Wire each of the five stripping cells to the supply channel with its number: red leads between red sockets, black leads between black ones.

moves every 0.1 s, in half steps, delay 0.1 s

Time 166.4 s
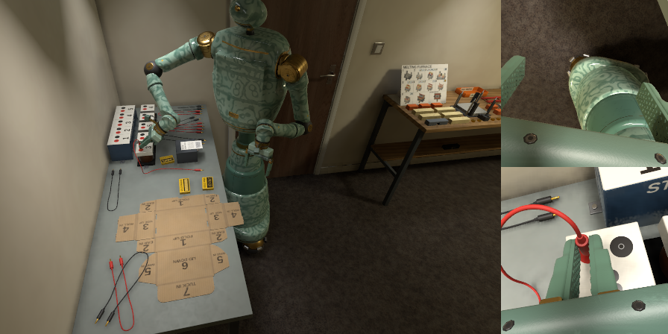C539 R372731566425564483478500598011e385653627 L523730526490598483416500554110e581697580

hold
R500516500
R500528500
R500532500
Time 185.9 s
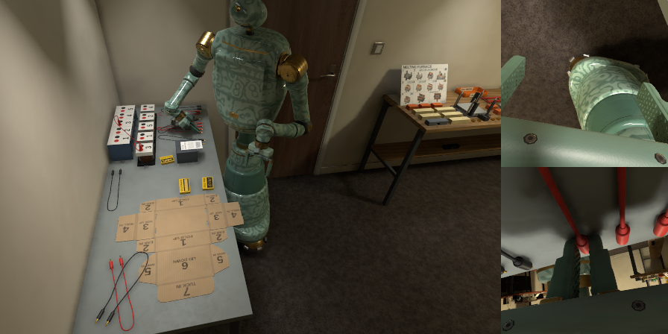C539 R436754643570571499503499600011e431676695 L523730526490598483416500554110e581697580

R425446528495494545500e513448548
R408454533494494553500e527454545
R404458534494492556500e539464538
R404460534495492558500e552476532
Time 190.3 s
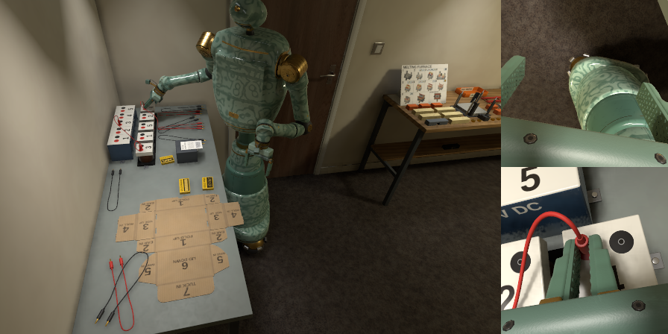C539 R348733674431570485478499598011e455680697 L523730526490598483416500554110e581697580

R501498502500500500521
R501500502
hold
hold
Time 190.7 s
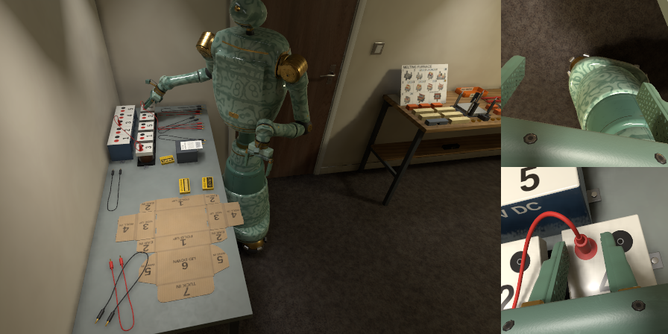C539 R348733674431571485478499598032e456680697 L523730526490598483416500554110e581697580

R514488501
R538468505
R563454505502502490500
R581452499505502475500
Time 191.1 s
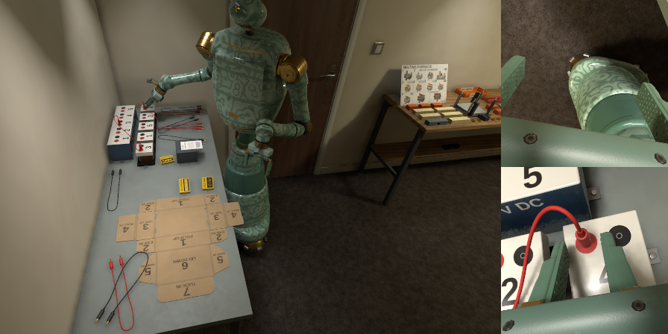C539 R351730675431571485478499598032e459678699 L523730526490598483416500554110e581697580

R584460489510504458500
R575476478517506445500e461466531
R574494476522508438500e439488513
R585512480525510439500e437492508
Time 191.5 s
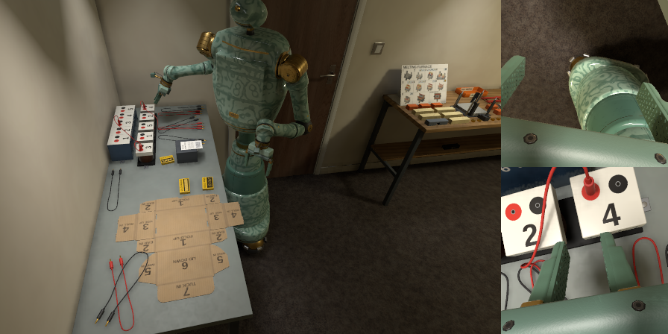C539 R368722673451587493481498598032e461671705 L523730526490598483416500554110e581697580

R595526484522512438500
R605532487518512436500
R605532487512512436500
R605532487506514434500
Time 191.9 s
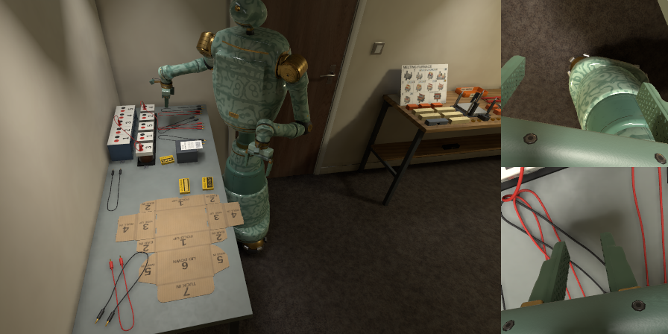C539 R387727669492599509487490599032e449667707 L523730526490598483416500554110e581697580

R603530484498514434500
R604528483494512435500e458488498
R605536480492510437500e470508488
R608550477492508437500e478528476
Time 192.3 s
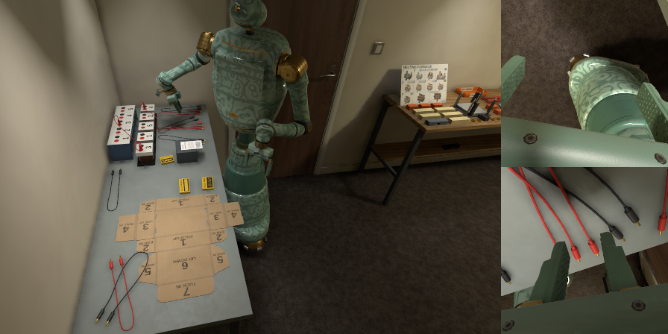C539 R409733666537592509492494599032e439662709 L523730526490598483416500554110e581697580

R593554481496506447500e487536472
R567546487497504464500
R541530493499502480500
hold
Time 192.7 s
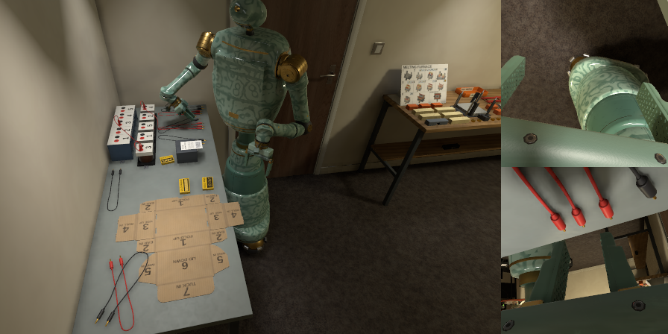C539 R427744662568573503496500600032e436669704 L523730526490598483416500554110e581697580

hold
hold
R500500500
R503504500500500500489
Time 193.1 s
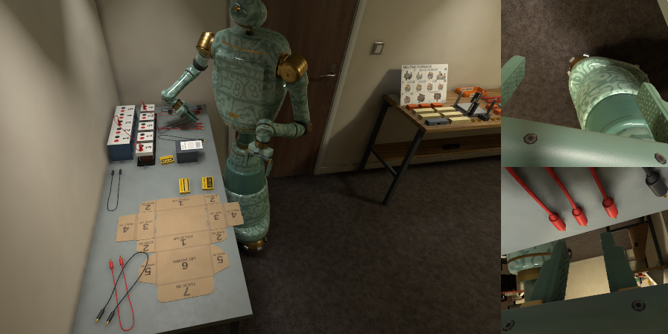C539 R429746662571570503496500600032e436670703 L523730526490598483416500554110e581697580

R514516499500496500500
R527530499501494502500
R529540497501494502500
R523542500498494501500e525530480
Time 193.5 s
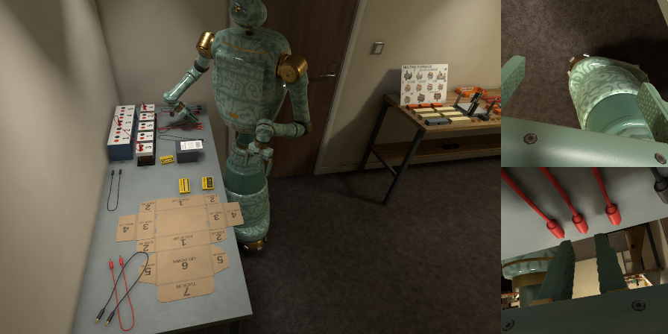C539 R433750662571571505493500600021e438672702 L523730526490598483416500554110e581697580

R513534500e519524482
R503522500e510516487
hold
hold
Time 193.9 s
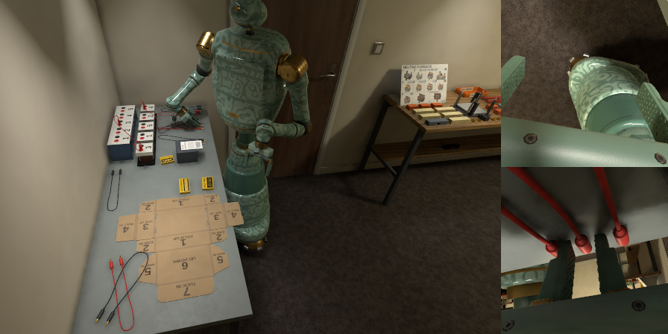C539 R435756662571571506491500600021e441677698 L523730526490598483416500554110e581697580

hold
R498504501501500502479
R498502501
R499502498498500501500
